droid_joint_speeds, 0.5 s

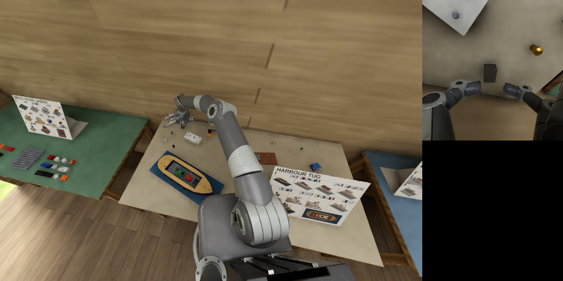R joints -5 81 36 50 -56 50 -69, 815 285 48, 25 16 -96, -6 99 15, 37, tips 0 -31 158, 30 125 157, 0 29 160, -30 125 157. Torso joints 888. Base. Camera 11 148 926, 57 -7 -82, -12 -99 0

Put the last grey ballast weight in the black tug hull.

[-0.03, 0.10, -0.03, -0.06, 0.00, -0.08, 0.07, 0.76, 0.000, 0.000, 0.000, 0.000, 0.000, 0.000, 0.000, 0.000, 0.000, 0.000, 0.000, 0.000, 0.000, 0.000, 0.000, 0.000]
